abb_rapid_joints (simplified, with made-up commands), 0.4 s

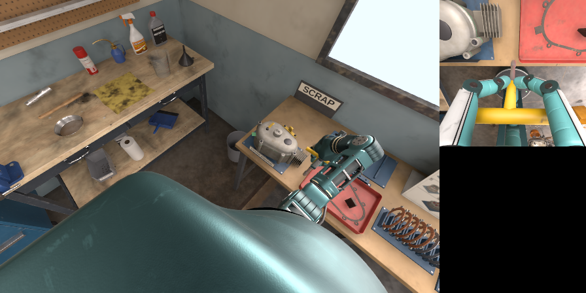R joints 7 35 76 37 -93 120, 588 7 216, 0 0 -100, -48 -88 0, 7, tips 0 -13 150, 9 5 149, -11 6 150. Torso joints 829. Base. Camera 74 49 889, 36 37 -86, 72 -69 0
MoveAbsJ [6.6,34.8,76.4,36.6,-93.1,120.5], v10, fine, tool0;
g_MoveTo 7.1;
Set_thumb [0.0,-13.1,150.5];
Set_index [8.8,5.1,149.1];
Set_middle [-10.6,6.1,149.8];
Set_torso [829.2];
Set_base [0.0,0.0,0.0];

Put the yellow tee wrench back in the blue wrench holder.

MoveAbsJ [6.6,34.8,76.4,36.6,-92.9,120.4], v200, fine, tool0;
g_MoveTo 28.1;
Set_thumb [0.0,15.8,130.5];
Set_index [-21.9,-12.7,121.3];
Set_middle [22.4,-14.9,118.8];
Set_base [62.5,0.0,0.1];
